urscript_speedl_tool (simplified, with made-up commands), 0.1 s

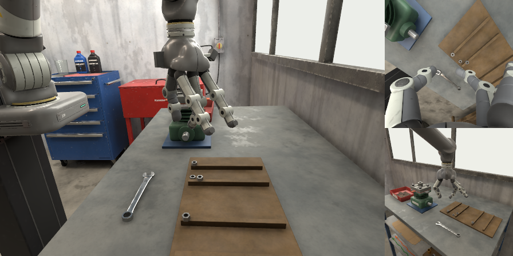R -24 157 505, -1 100 1, 58 1 -81, 45, tips 0 -41 176, 30 125 157, 0 27 178, -30 124 157. Camera 308, -2 35 94, 100 5 0

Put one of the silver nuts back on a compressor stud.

speedl(in_tool([-0.111, 0.204, 0.109, -0.02, 0.06, 0.91]), a=5)
rq_move(203)
set_thumb([0.000, 0.033, 0.000])
set_index([0.000, 0.000, 0.000])
set_middle([0.000, 0.000, 0.000])
set_ring([0.000, 0.000, 0.000])
